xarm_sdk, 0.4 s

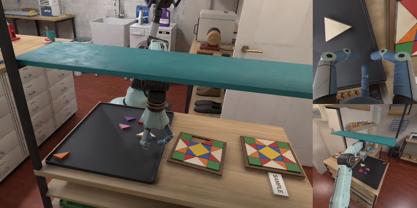R 175 -584 37, -3 1 -100, 63 -78 -2, 31, tips 0 -23 133, 20 12 132, -20 12 132. Base. Camera 304 -1234 547, -16 87 -47, 98 21 4
arm.set_servo_cartesian([174.7, -584.0, 36.6, -178.6, 1.2, 39.2])
arm.set_gripper_position(182)
arm.move_thumb(0.0, -23.3, 132.9)
arm.move_index(20.4, 11.7, 132.3)
arm.move_middle(-19.8, 11.7, 132.4)
base.move(0.0, 0.0, 0.0)

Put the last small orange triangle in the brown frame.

arm.set_servo_cartesian([60.6, -628.9, 36.7, -178.6, 1.6, 41.0])
arm.set_gripper_position(186)
arm.move_thumb(0.0, -24.1, 132.9)
arm.move_index(19.8, 11.9, 132.2)
arm.move_middle(-19.9, 11.9, 132.3)
